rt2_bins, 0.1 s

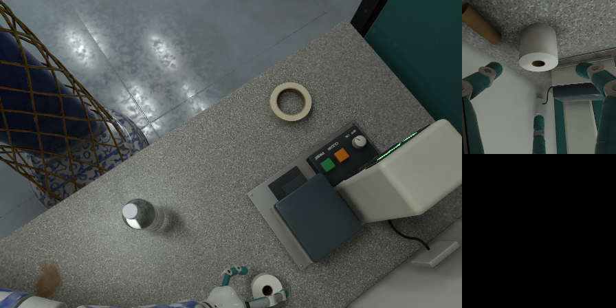R 840 337 115, 26 62 -74, -65 68 34, 108, tips 0 -62 147, 53 31 146, -54 31 146. Camera 715 348 939, -20 14 -97, 57 82 0

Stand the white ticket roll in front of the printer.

0 128 128 128 128 128 128 61 128 128 128 128 128 128 128 128 128
